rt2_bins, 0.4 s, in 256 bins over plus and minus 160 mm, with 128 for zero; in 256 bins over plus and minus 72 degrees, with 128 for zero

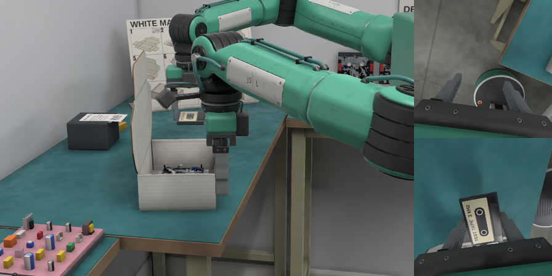R 601 -265 119, 0 -2 -100, -100 3 0, 63. L 536 279 142, 0 0 -100, -1 -100 0, 80. Base. Camera 549 1372 524, 1 -96 -27, -100 0 -2

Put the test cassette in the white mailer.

0 134 215 124 128 128 129 131 128 129 128 128 128 128 70 128 128 128
